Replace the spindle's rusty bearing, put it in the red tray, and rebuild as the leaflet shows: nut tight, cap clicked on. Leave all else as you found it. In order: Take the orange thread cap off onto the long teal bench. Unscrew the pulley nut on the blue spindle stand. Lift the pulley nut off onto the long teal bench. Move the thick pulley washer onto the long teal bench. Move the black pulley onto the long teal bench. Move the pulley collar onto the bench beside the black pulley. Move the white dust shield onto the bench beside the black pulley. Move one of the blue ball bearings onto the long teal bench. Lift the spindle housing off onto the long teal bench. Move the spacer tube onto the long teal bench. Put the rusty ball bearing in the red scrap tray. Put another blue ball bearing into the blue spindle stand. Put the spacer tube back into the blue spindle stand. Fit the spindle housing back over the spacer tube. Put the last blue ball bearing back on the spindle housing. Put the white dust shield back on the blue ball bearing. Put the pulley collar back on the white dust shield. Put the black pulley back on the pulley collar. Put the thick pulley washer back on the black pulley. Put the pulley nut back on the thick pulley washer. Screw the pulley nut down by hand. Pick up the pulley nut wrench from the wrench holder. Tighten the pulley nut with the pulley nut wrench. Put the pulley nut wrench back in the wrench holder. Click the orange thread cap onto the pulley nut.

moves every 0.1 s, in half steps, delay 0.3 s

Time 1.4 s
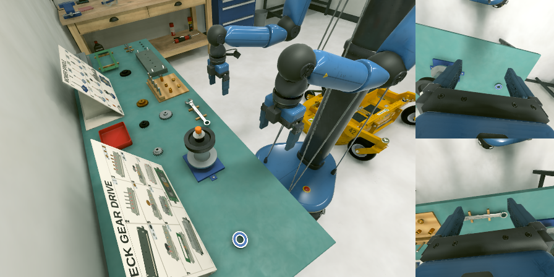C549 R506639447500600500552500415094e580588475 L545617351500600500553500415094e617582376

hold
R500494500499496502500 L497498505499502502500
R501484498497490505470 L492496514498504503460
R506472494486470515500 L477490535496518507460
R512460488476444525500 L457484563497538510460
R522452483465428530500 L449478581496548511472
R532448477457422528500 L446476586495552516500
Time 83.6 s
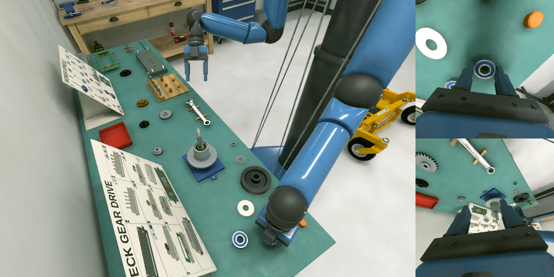C549 R482619436495582443600500491064e563589474 L537668295500600500575500433046e586581351

L500500500500500500517
hold
L500500500
hold
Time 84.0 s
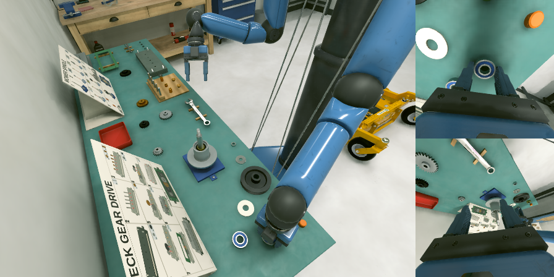C549 R482619436495582443600500491064e563589474 L536668295500600500574500433046e586581351

hold
hold
hold
hold
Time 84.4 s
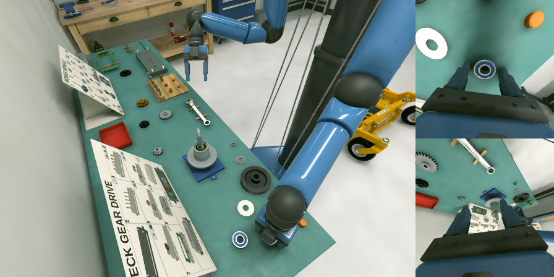C549 R482619436495582443600500491064e563589474 L536668295500600500574500433063e586581351

L500490500
L498480503
L491462518496506502500
L481446540492512509500
L469442567485520517500
L455446590478528524513
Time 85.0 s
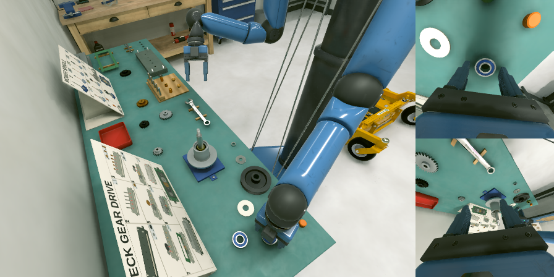C549 R482619436495582443600500491064e563589474 L535663297499600498573500432063e588582354

L447452603476532528500
L442458608479534532500
L439464608480534533500
L437468609482534534500
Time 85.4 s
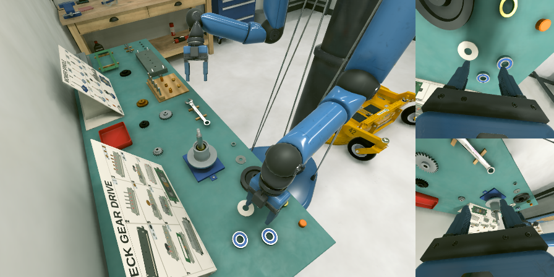C549 R482619436495582443600500491064e563589474 L526651315481597486559499419063e601588371

L434472610486534536500
L432476613487534537500
L429482614491534539500
L427486610493534538500
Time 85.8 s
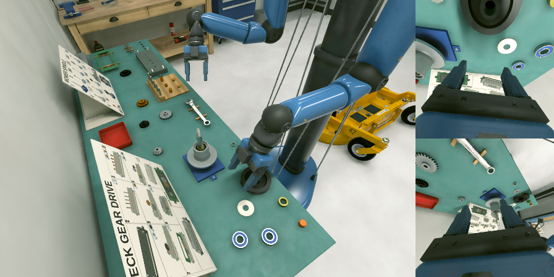C549 R482619436495582443600500491064e563589474 L513644339454587481537499407076e614589381

L427500594494528529500
L428514573497518521500
L437528542500510512500
L449534511
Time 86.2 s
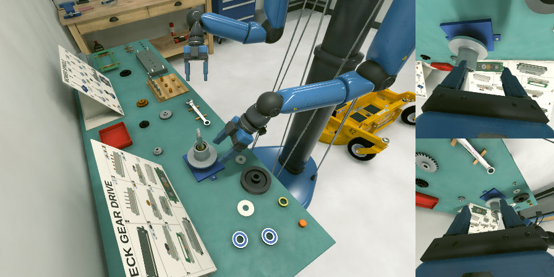C549 R482619436495582443600500491064e563589474 L497641362430571489514499401076e616589381

L465528500
L482516499500500500460
L494508499500500500460
L500502500500500500460
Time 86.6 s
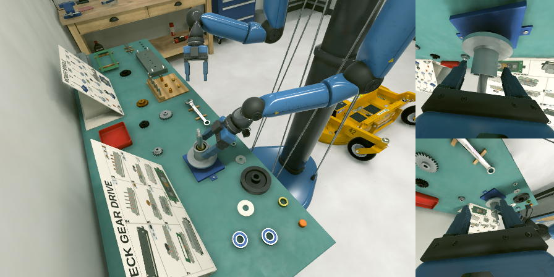C549 R482619436495582443600500491064e563589474 L486647367426567492510500400076e606589379

hold
hold
hold
L500500500500500500460
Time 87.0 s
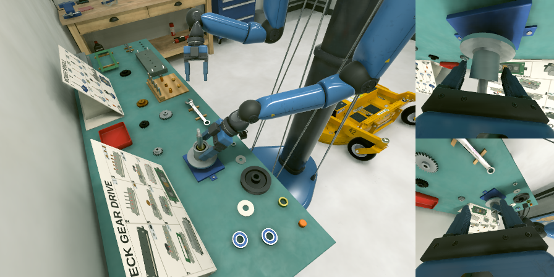C549 R482619436495582443600500491064e563589474 L485648367426567492510500401076e605589379

L500500500500500500460
L500500500500500500490
L500500500500500500490
L500500500500500500490
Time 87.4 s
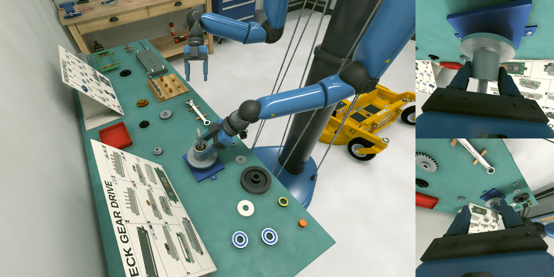C549 R482619436495582443600500491064e563589474 L485648367426567492510500401058e605589379

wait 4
L500492500
L500480500
L498448499
L500422500
L502402501
L499392502
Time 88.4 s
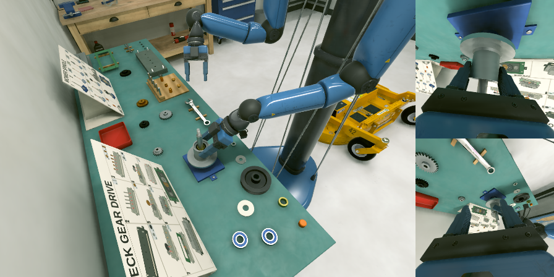C549 R482619436495582443600500491064e563589474 L485646367427568492510500401058e606589379

L497390501
L498392499
L500396493
L500406484501498503500
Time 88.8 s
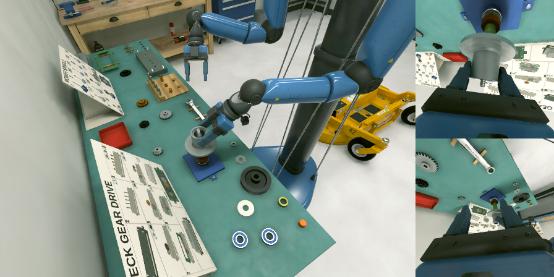C549 R482619436495582443600500491064e563589474 L485625367427568492510500401058e607589379

L505430461501494503500
L510460436499490502500
L517498414499486502500
L519532402499486502500
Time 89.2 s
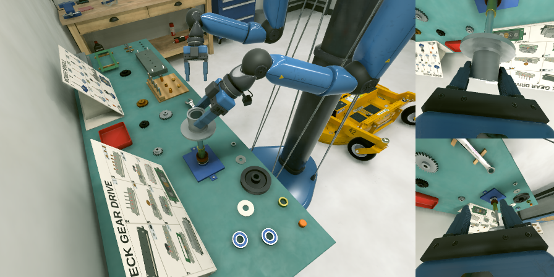C549 R482619436495582443600500491064e563589474 L485604364426567492511500401058e604589379

L518560404500484500500
L518578413500484500500
L517592426499484502500
L514598438499484502500
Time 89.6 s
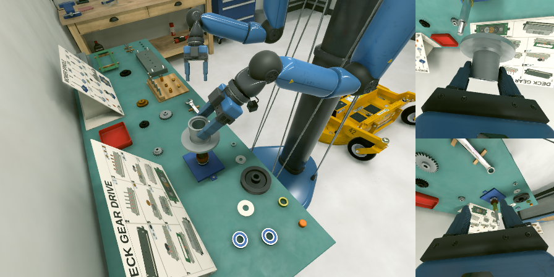C549 R482619436495582443600500491064e563589474 L489607345427567485521500402058e605589377

L514606450498484499500
L513610459498484499500
L509610470500484500500
L506604483500486500500
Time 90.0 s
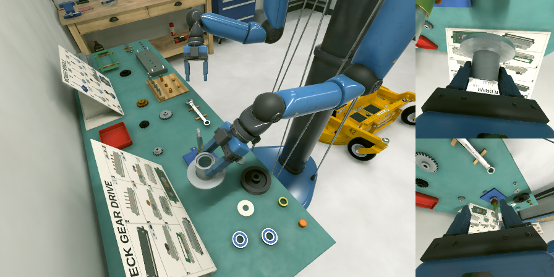C549 R482619436495582443600500491064e563589474 L491628329430567476533500405058e605589377

L504582493500492500500
L503556499
L502530501
L501512503
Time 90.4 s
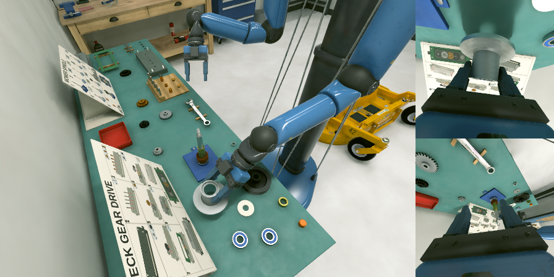C549 R482619436495582443600500491064e563589474 L493653323433567468543500410058e600588374

L501502503
L502500501
hold
hold
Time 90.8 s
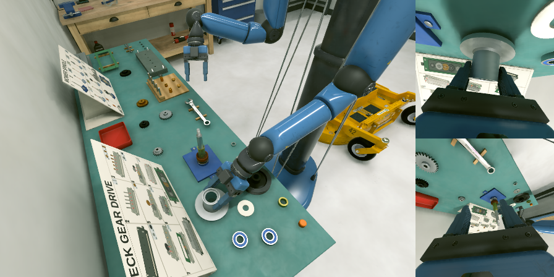C549 R482619436495582443600500491064e563589474 L493659322433567468543500410058e599588373

L502500501500500500518
hold
hold
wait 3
L500500500
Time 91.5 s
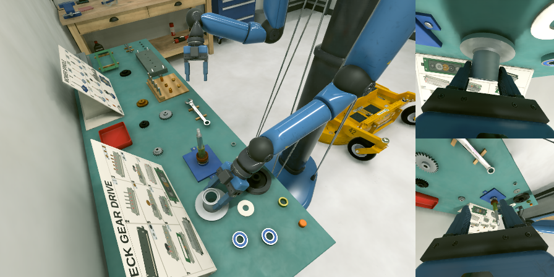C549 R482619436495582443600500491064e563589474 L493659322433567468543500410070e599588373

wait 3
L505492503
L512482507
L530462516
L546444525
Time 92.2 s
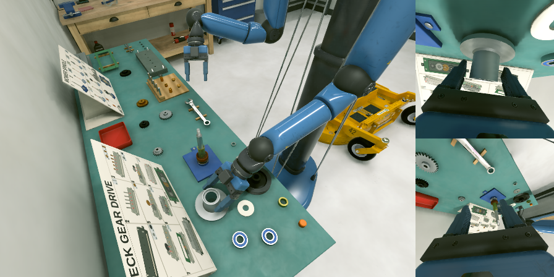C549 R482619436495582443600500491064e563589474 L493659322433567468543500410076e599588374

L548436541500506500500
L539438559500512500468
L518450586499518502500
L497464610500526500500
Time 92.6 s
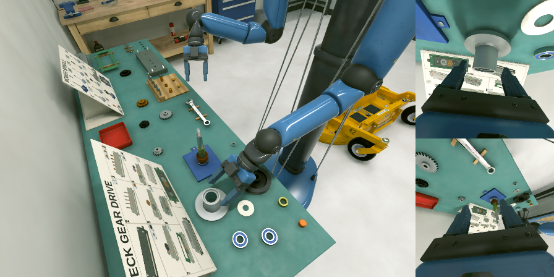C549 R482619436495582443600500491064e563589474 L501650327433567468542500409076e612589380

L477480619500528500500
L459496618502528501500
L446516601502526501500
L437532577500522500500
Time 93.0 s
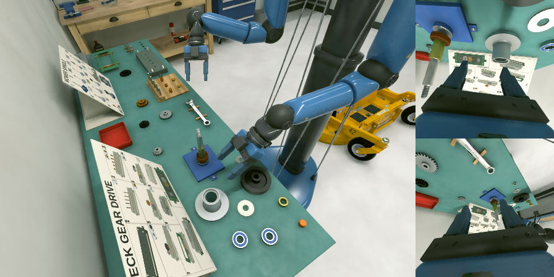C549 R482619436495582443600500491064e563589474 L504639347429567479528499404057e621589382

L439542543500514500500
L445544514
L462532501503502499500
L479516499503502499460
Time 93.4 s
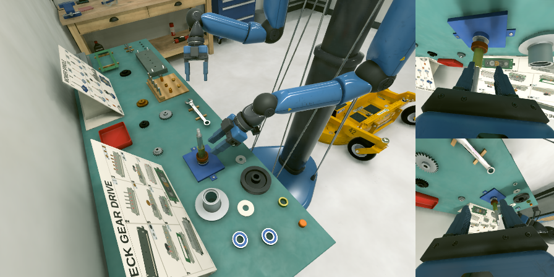C549 R482619436495582443600500491064e563589474 L492644366426567491512499401044e612589380

L493506500500502500460
L500502500500500500460
hold
L500500500500500500466
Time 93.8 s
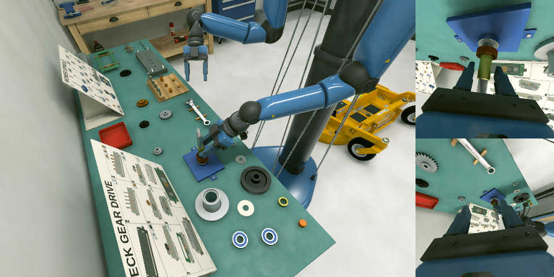C549 R482619436495582443600500491064e563589474 L485650367426567493510500400044e605589379

hold
hold
hold
L500490500
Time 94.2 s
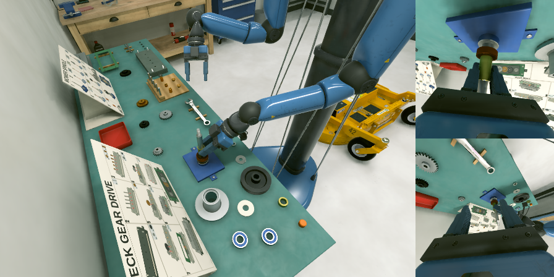C549 R482619436495582443600500491064e563589474 L485650367426567493510500400026e605589379

L500476500
L500448500
L500418500
L500400500
L500394500
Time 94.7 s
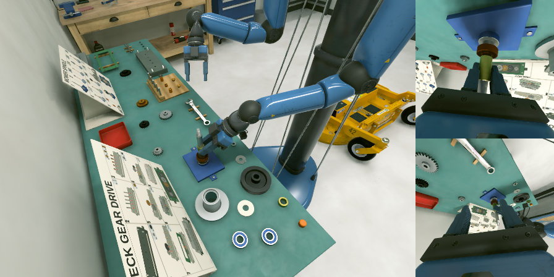C549 R482619436495582443600500491064e563589474 L485646367426567493510500400026e606589379

L500390500
L499390497
L505394484499494502500
L509404466499488502500
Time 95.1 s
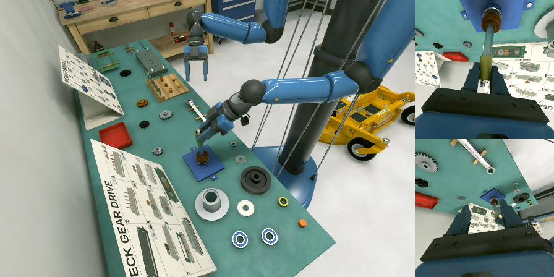C549 R482619436495582443600500491064e563589474 L485624367426567493510500400026e607589379

L517434438500486500500
R501500498 L525468412500482500500
R502502492 L529504394500478500500
R505504484500502500500 L533530384500476500500
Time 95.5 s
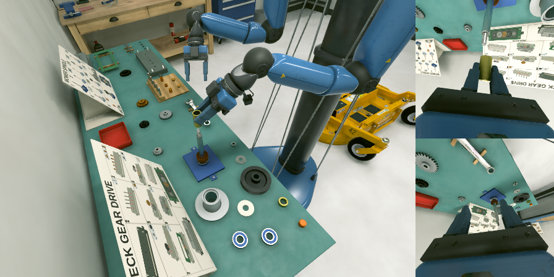C549 R482619436495582443600500491064e563589474 L487603362426567488515500401026e605589379

R512512461497506501500 L534548385499476502500
R519522434496512500500 L535558388499476502500
R521530415495518501500 L535566392498476499500
R522536401492522502500 L534570394498476499500
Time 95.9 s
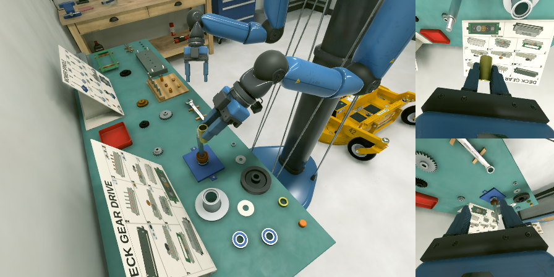C549 R483620433494582443599500489064e565589474 L493605338429567477531500405026e607589378

R522540394491524504500 L532574396500474500500
R521542396491526504500 L532578400500474500500
R515542397491526504500 L531580402498476499500
R511546397491526504500 L531580402498476499500
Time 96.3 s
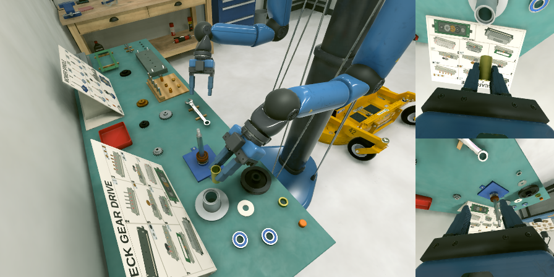C549 R487628413485579441597500476064e570588479 L500620314435567465547500412026e606589376

R506550396489526503500 L531584406498476499500
R502554401491524504500 L530586408500476500500
R491558406492522505500 L529588413500478500500
R483562412493518503500 L526586422498482499500
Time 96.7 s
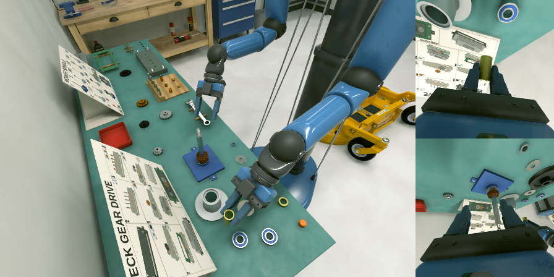C549 R490638390471575441590500457064e564589479 L507638292442567453563500422026e600588370

R477558430495510501500 L519572446498490499500
R475548452 L511554467500496500500
R483532474 L507534485
R491514488 L502514497
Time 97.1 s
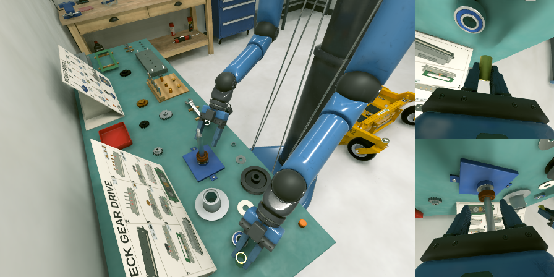C549 R488651370461571442583500444064e554589467 L513657274450567445574500432026e591584358

R497504498 L501504503
R499500502
hold
hold
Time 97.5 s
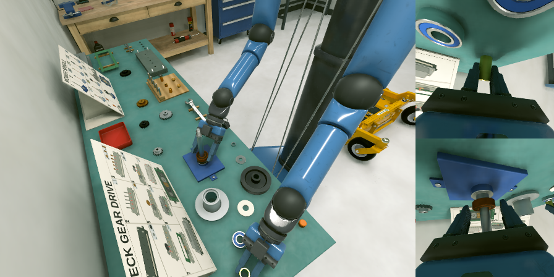C549 R484658365460571442582500443064e550588461 L514664270450567445574500433026e588582353

hold
hold
R500500500500500500460 L499500502500500500518
R500500500500500500460
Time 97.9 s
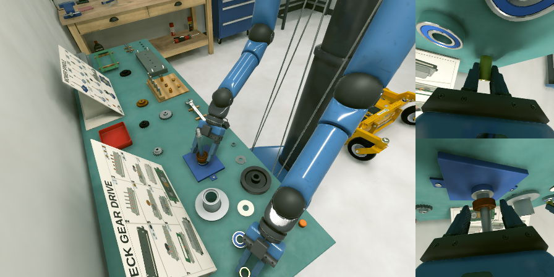C549 R484658365460571442582500443064e550588461 L514664271450567445574500433026e588582354

R500498500500500500460
hold
R502500501
R502500501500500500460
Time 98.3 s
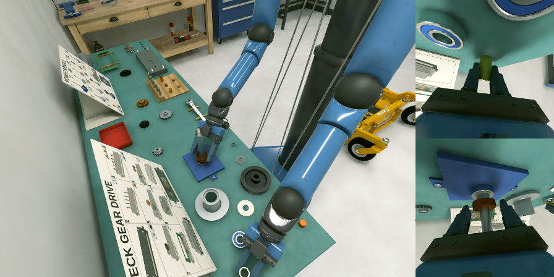C549 R484658365460571442582500443064e550588461 L514664271450567445574500433034e588582353

R502500501500500500490
R502500501500500500490
R502500501500500500490
hold
